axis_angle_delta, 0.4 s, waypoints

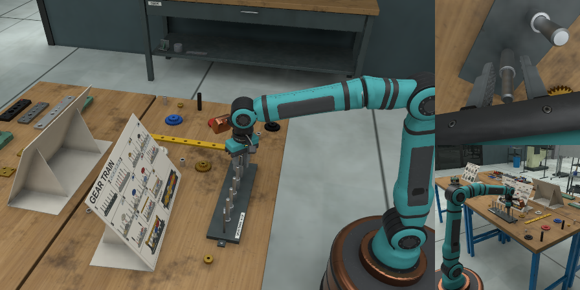R 671 216 916, 0 0 -100, 57 82 0, 34. Base. Camera 313 1238 1818, 32 -73 -60, -92 -40 0

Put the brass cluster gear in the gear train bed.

position: 1.1 0.1 6.6; rotation: 0.97 -0.21 0.11 0.1
